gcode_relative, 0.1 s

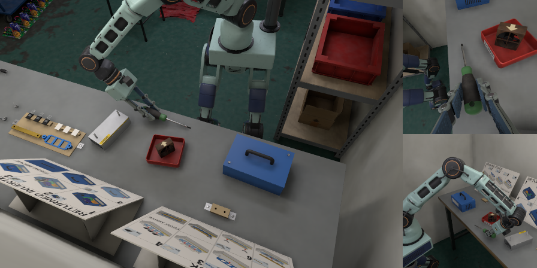R 398 -280 47, 10 58 -81, 99 -15 1, 31. Base. Camera 976 63 875, -52 -14 -84, -18 98 -5

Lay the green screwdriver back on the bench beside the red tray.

G91 G1 X0.0 Y-1.3 Z-6.3 A0.0 B0.0 C0.0 S0.0
